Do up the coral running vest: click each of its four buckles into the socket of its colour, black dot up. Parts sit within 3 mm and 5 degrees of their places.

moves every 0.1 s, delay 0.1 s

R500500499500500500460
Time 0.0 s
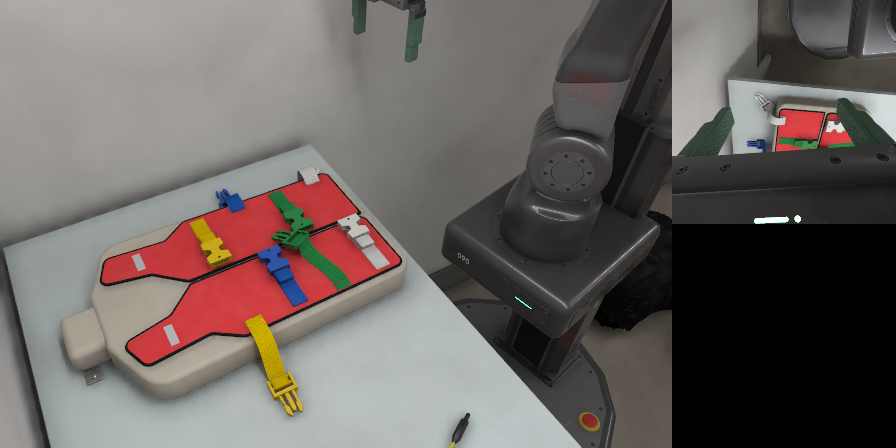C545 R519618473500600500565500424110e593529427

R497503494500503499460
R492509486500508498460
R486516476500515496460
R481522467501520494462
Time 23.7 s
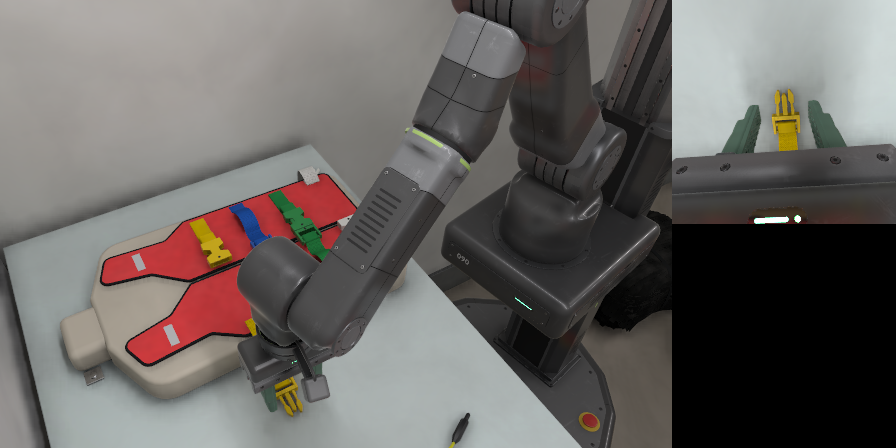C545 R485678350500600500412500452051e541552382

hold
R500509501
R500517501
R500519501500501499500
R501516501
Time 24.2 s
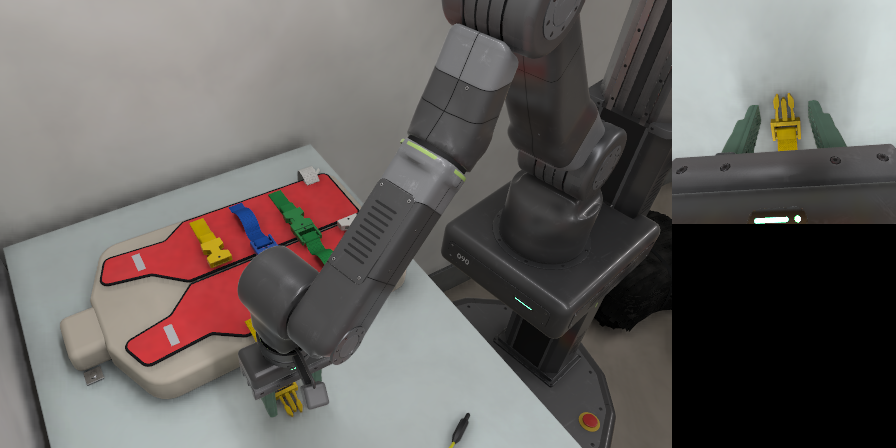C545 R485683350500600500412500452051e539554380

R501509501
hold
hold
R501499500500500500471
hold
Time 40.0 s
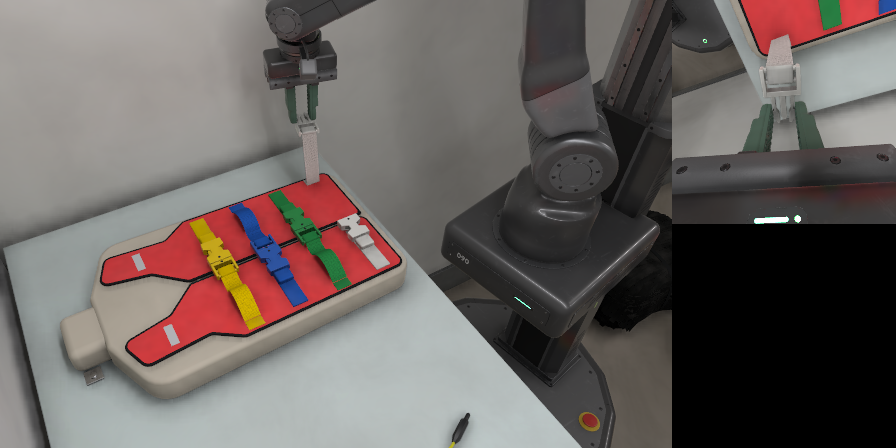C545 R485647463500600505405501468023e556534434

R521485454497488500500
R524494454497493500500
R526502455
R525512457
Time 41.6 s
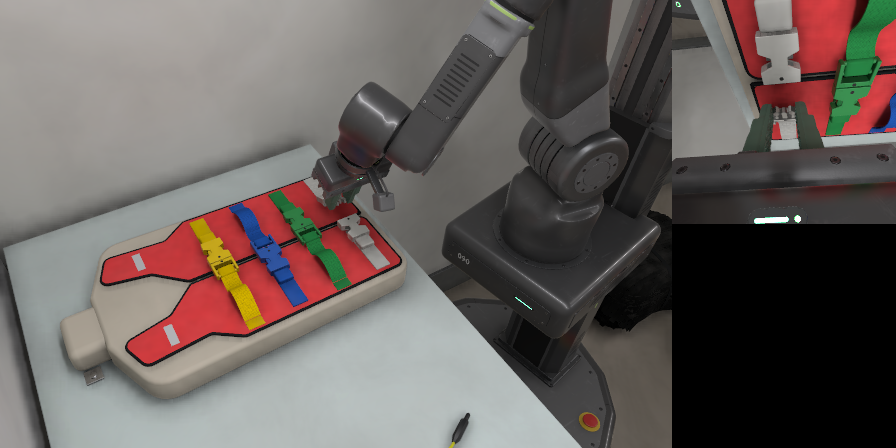C545 R501668432481593532413500450023e556534417

R501504499
hold
hold
hold
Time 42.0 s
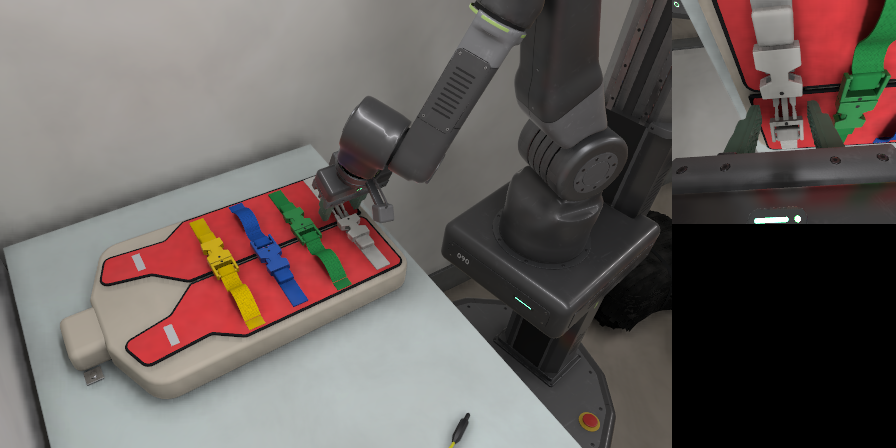C545 R501671432481592533413500450050e552536416

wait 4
R500499500
hold
R500500501
hold
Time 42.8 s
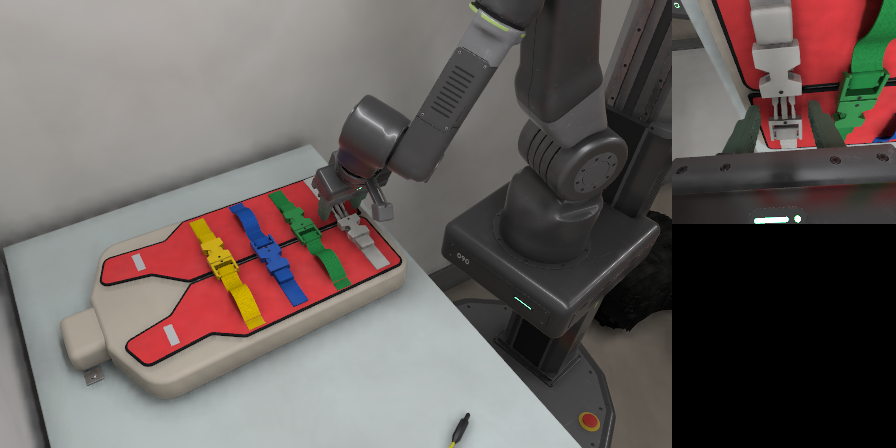C545 R500671432481593533413500450050e553536416

hold
R498498504499501500500
R495496508498501500500
R494495510498500499500
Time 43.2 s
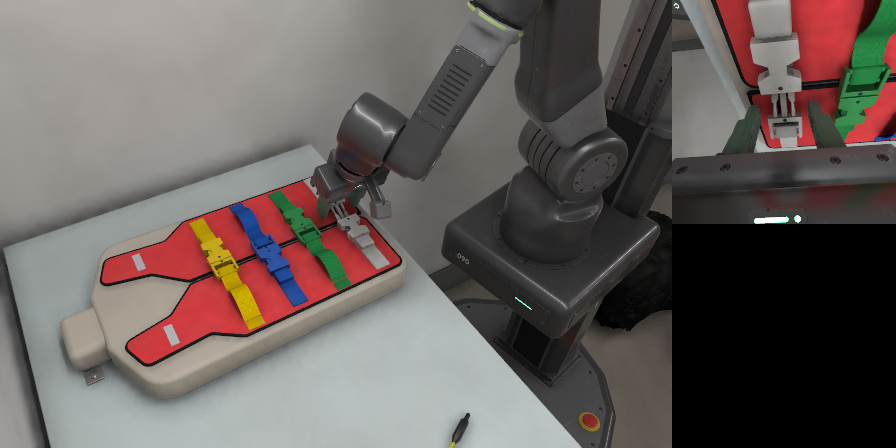C545 R500671434482593532413500451050e552536416

R495495510498500499500
R497497506
hold
hold
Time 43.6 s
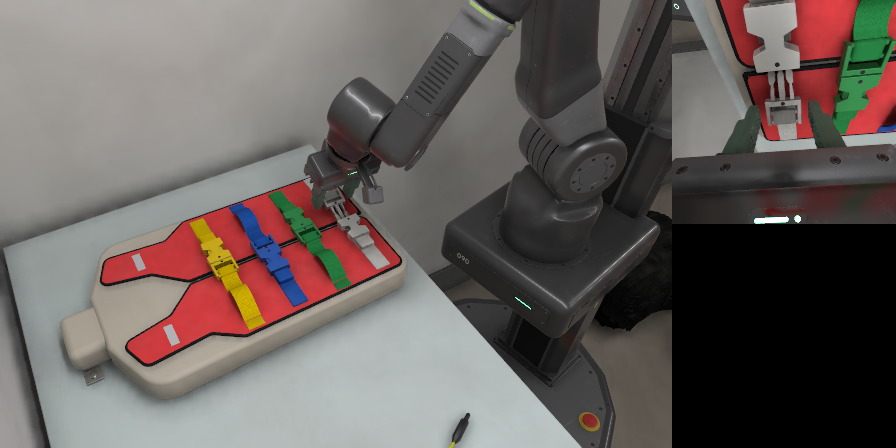C545 R498669437483594530413499451050e553535419

R501500500500500500460
R501500500500500500460
R500499500500500500460
hold
R501500500500500500460
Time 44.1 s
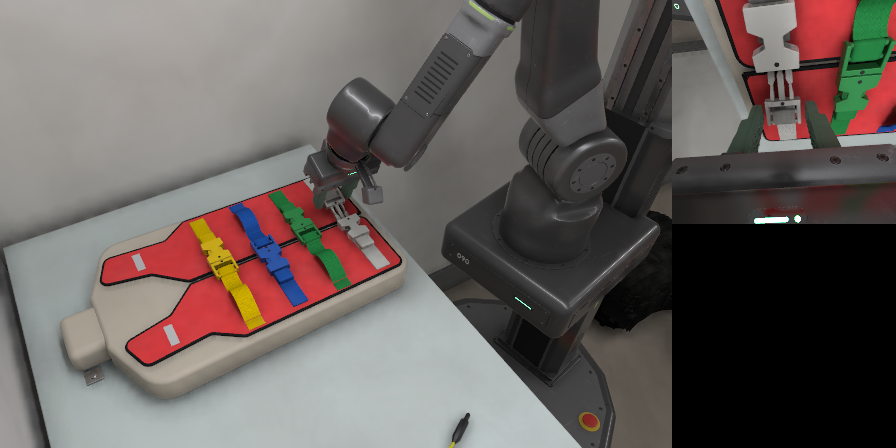C545 R498669437483594530413499451035e553535419

R501500500500501500490
R501500500500501500490
R501500500500500500490
hold
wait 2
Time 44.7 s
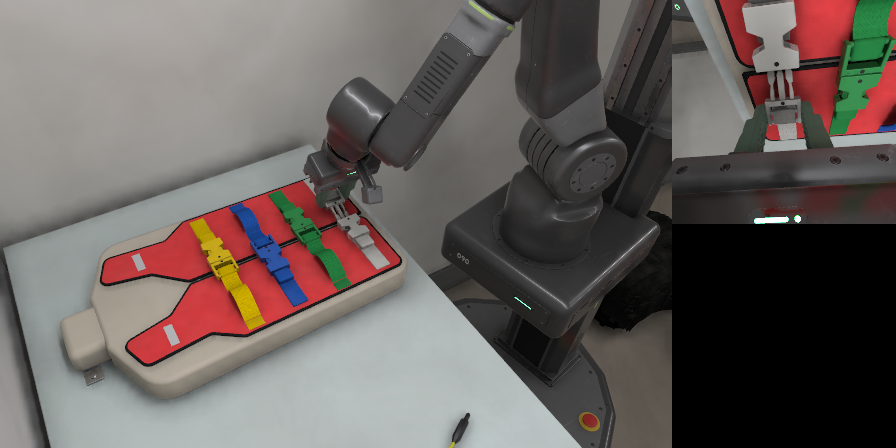C545 R498669437483594530412499452035e553535419

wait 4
R500501501495500496500
R500503501490500493500
R500504501487499492500
R500503501487499492500
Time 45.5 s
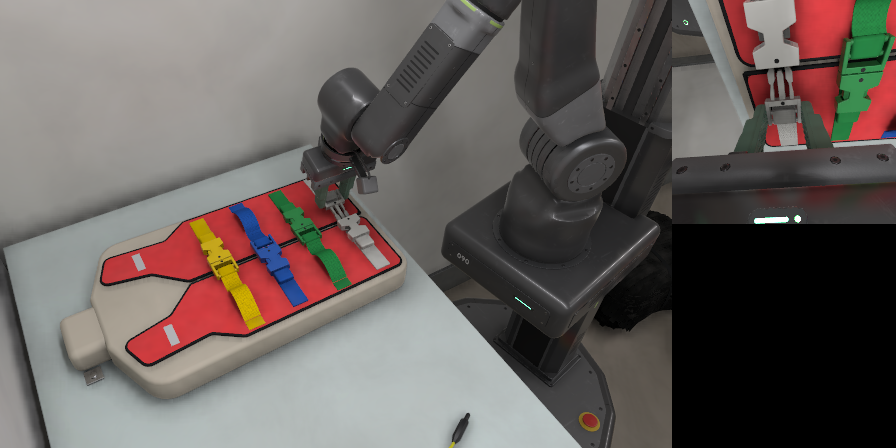C545 R498670437489597520412500452035e552535421

R499502501487499493500
R500502500488500493500
R503502496492500495500
R505501493
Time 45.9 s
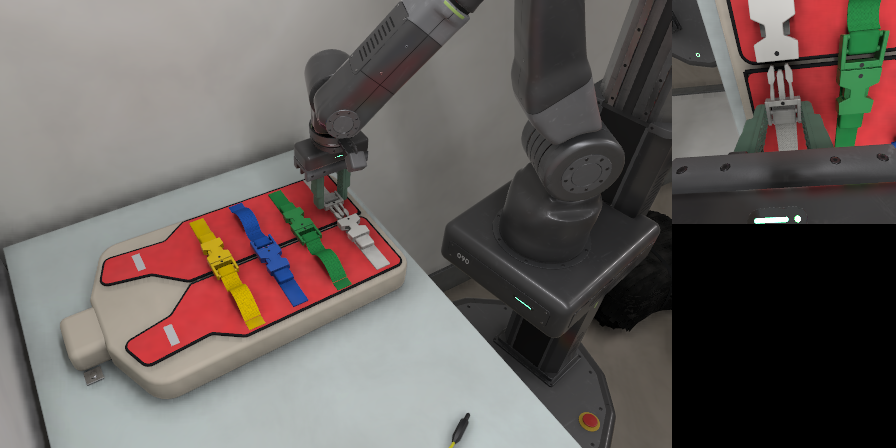C545 R497671438500600501413500451035e549536425

R504499494
hold
hold
hold
R504500494
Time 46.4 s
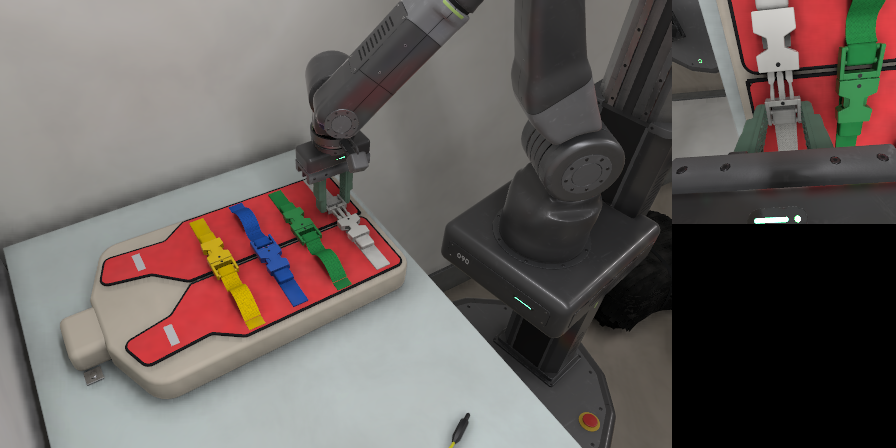C545 R498671436500600500413501451035e549536425

R508500488500500501500
R510500486
R509500486
R508500487
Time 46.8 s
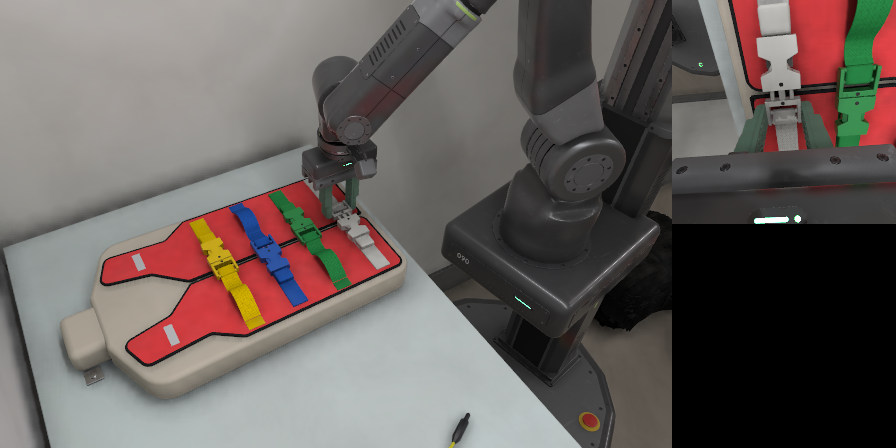C545 R501671431500600500413500451035e551535423

R507500489
R508500489
R508500488
R508501488
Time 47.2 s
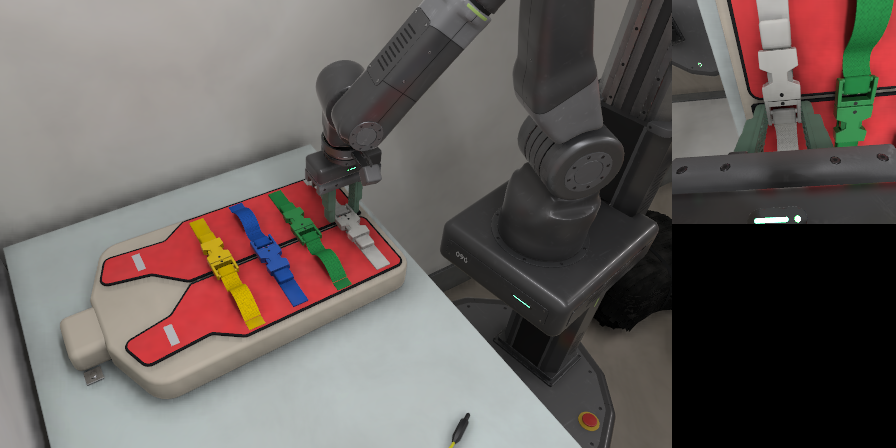C545 R502671429499600502413500451035e553535422

hold
R504501496
R500500502
R499500503
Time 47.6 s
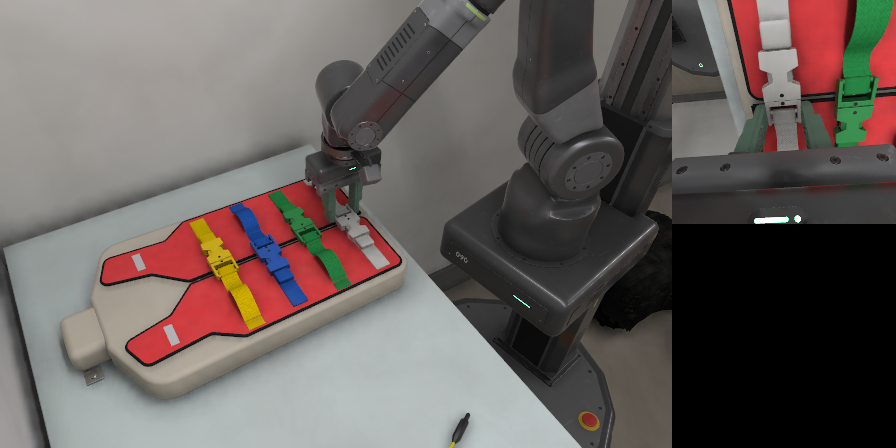C545 R502671429499600501413500451035e553535422

hold
hold
R500500500501500500516
hold
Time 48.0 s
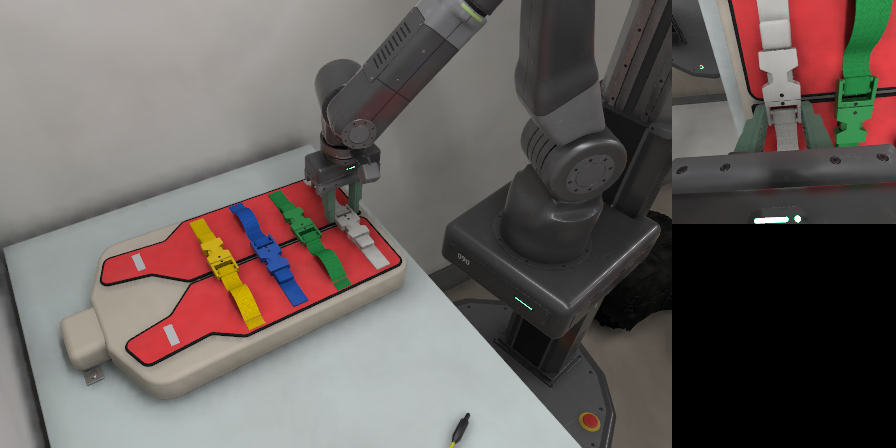C545 R502671429500600500413500451035e552535422

R500500501
hold
hold
hold
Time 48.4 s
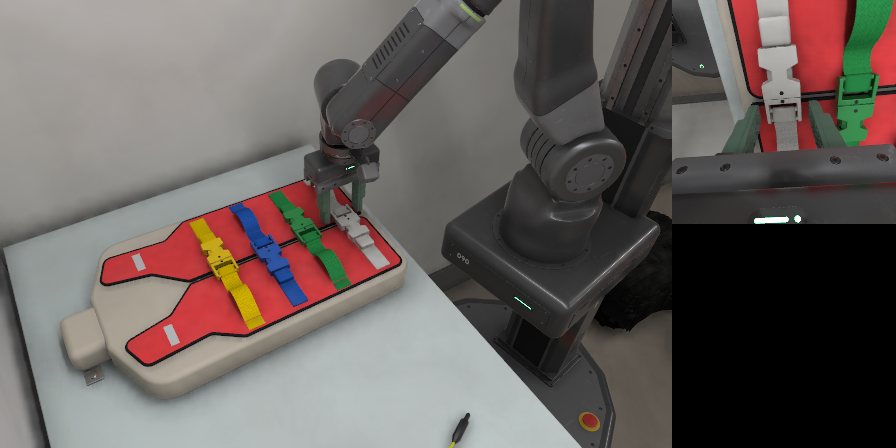C545 R502672430500600501413500451051e552535422

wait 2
R501491500
R501481500499499500500
R501470500
R500462500500500500540
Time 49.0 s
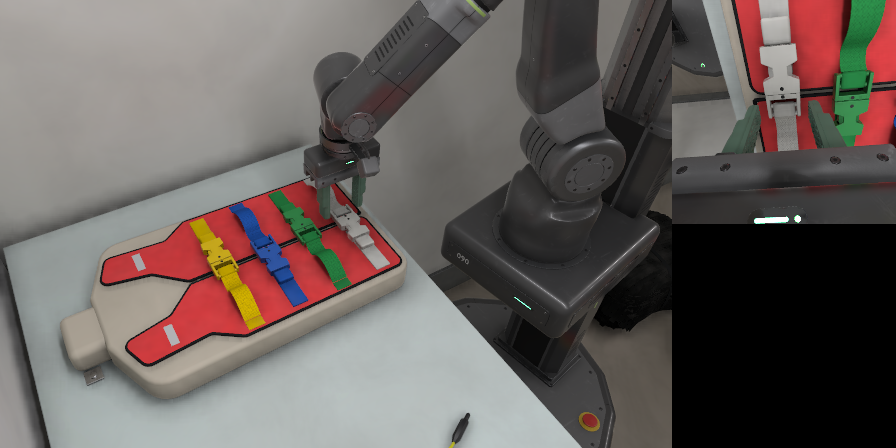C545 R502668430500600500413500450051e556534423

R500457499500500500540
R501459499500500500540
R501467500500500500540
R500477500500500500540
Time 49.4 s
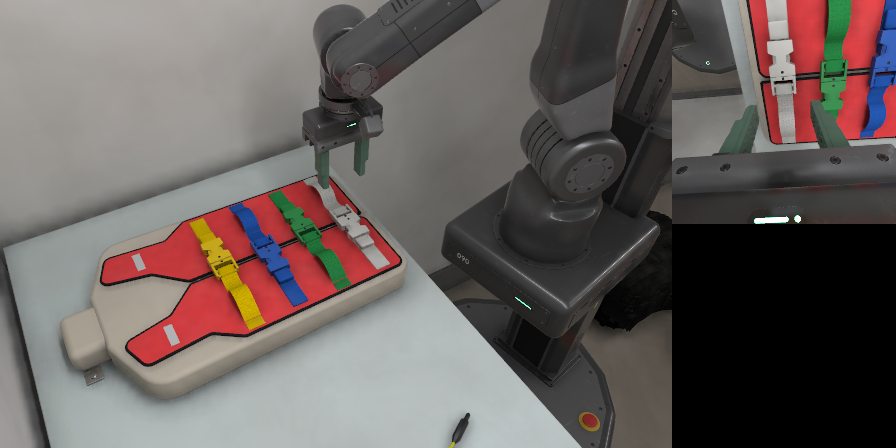C545 R502650430500600500413500450066e571530426

R500489500500500500523
hold
hold
hold
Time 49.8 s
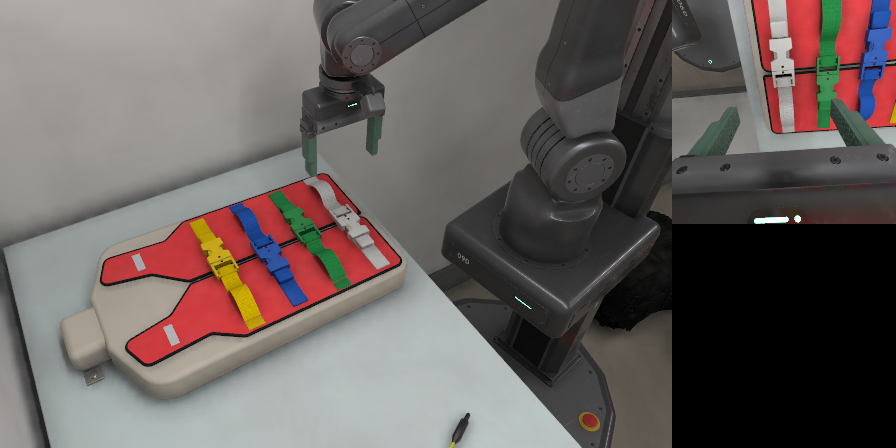C545 R502644430499600500413500450110e576529427

hold
hold
hold
hold
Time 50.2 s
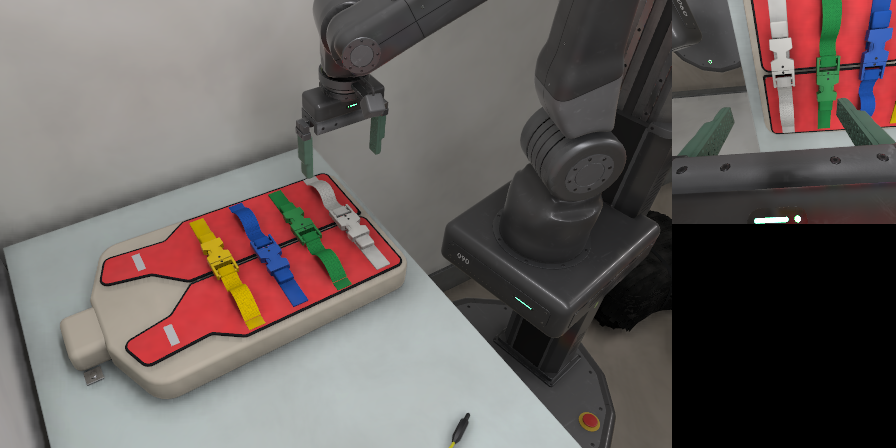C545 R502644430500600500413500450110e576529427

hold
hold
hold
hold
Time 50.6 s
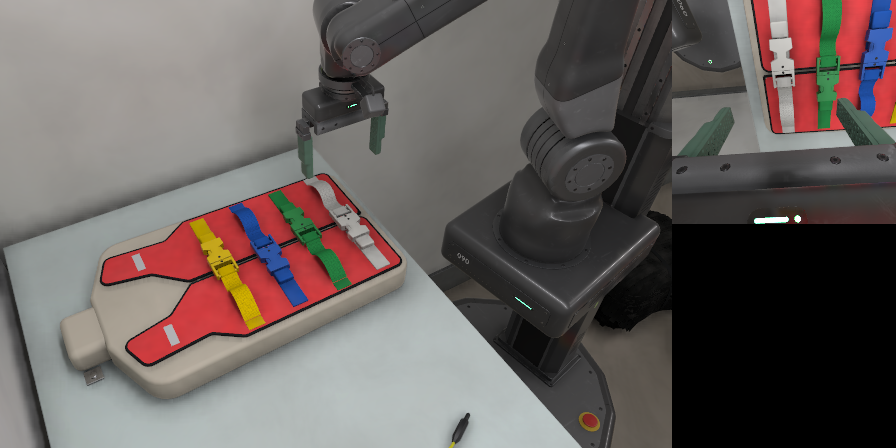C545 R502644430500600500413500450110e576529427

done
